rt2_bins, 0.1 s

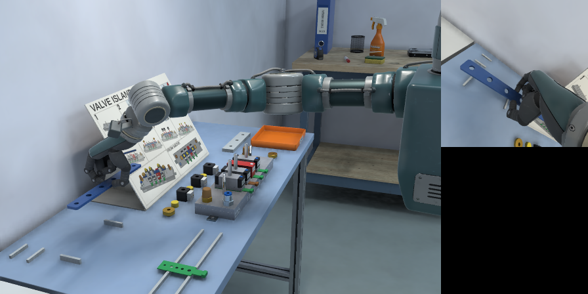R 700 121 121, 0 0 -100, 100 10 0, 10, tips 17 30 106, 18 65 107, 7 45 63, -10 42 56, -22 42 51. Base. Camera 52 859 556, 42 -84 -34, -89 -45 -1

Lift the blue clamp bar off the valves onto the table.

0 131 136 111 128 128 128 255 128 128 128 128 128 128 128 128 128 128 128 128 128 128 128 128 128 128
